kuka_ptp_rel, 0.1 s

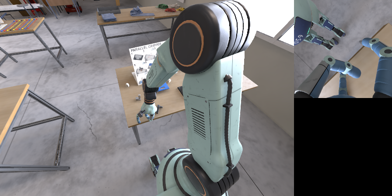R joints -8 21 126 17 49 -14, 268 102 55, -40 18 -90, 91 19 -37, 77, tips 0 28 102, 48 28 147, -49 28 147. Torso joints 278. Base. Camera 41 186 658, 55 -19 -81, -32 -95 0

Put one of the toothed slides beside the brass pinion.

PTP_REL {A1 1.95, A2 -0.32, A3 0.74, A4 3.09, A5 -0.87, A6 -7.78}
GRIP(77.4)
